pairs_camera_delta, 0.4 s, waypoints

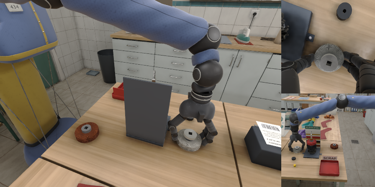R 182 165 548, -2 84 54, 100 6 -5, 82, tips 0 -51 177, 15 53 178, -15 54 178. Camera 460, 1 -84 -54

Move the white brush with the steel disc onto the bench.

position x=+0 y=+0 z=+0 rotation rx=+0.2 ry=+0.0 rz=-0.1 grip=+11 thumb thumb_x=+0 thumb_y=-7 thumb_z=+0 index index_x=+0 index_y=+6 index_z=+0 middle middle_x=+0 middle_y=+6 middle_z=+0
